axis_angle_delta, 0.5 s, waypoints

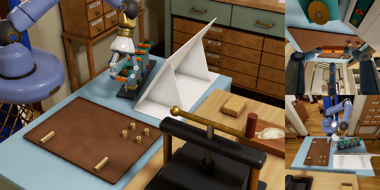R 518 105 954, 8 -49 -87, 92 -29 25, 54, tips 0 -38 147, 33 20 147, -25 14 145. Base. Camera 1264 -802 1660, -48 68 -56, 83 56 -3

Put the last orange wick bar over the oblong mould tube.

position: -3.6 10.2 4.5; rotation: -0.03 0.11 0.99 5.9; gripper: 3.8; thumb: 0.0 1.0 -0.2; index: -1.0 -1.1 -0.3; middle: 0.2 -0.2 -0.1
base: 0.0 0.0 0.0
